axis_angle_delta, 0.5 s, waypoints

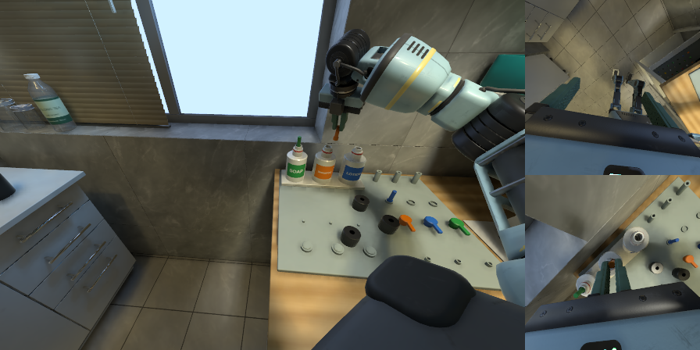R 544 -545 237, 14 -38 -92, -94 -35 0, 11. L 363 236 350, 0 0 -100, 0 -100 0, 110. Base. Head -33 36. Camera 210 -47 455, 67 -44 -59, -54 -84 0

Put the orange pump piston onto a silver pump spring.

right position: 1.4 1.1 -0.4; rotation: 0.06 -0.60 0.80 0.5; gripper: 0.8
left position: -0.1 0.0 0.0
base: 0.0 0.0 0.0
